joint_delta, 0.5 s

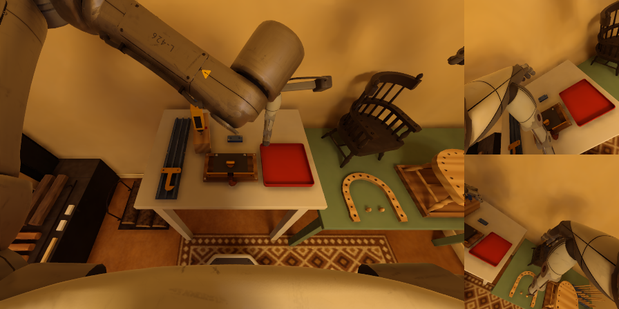R joints 1 94 45 118 -83 97 -148, 388 -406 517, -1 0 -100, 100 -1 -1, 104, tips 9 -10 133, 25 112 135, 7 113 135, -11 113 131. L joints 106 34 -88 134 63 -83 128, 473 -93 343, -4 -11 -99, -100 3 4, 104, tips 6 38 115, 25 -142 112, 7 -143 112, -11 -143 108. Torso joints 844. Base. Head 0 55. Camera 127 -3 681, 57 0 -82, 0 -100 0

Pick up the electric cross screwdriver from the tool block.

L481473524514550368557500t500501499 B500500500
